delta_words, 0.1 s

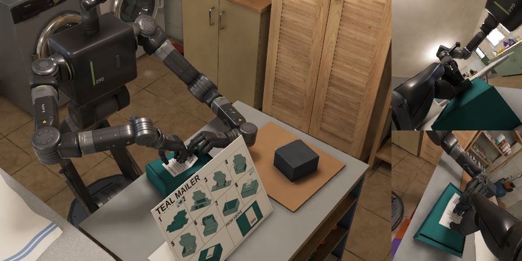R -103 1318 1351, 0 100 0, 82 0 57, 25, tips 15 27 124, 21 67 126, 4 67 125, -12 67 122, -27 69 109. L -32 1327 1391, -76 53 -37, 49 85 20, 0, tips 15 -43 124, 23 -55 124, 6 -52 125, -10 -42 56, -22 -42 51. Base. Camera 2279, -1 66 75, 100 1 0

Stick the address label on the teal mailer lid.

R down 9 open 1t500500500m500499500l500500500 L right 0t500485494i499507497m499509495r500500500l501501501 B500500500
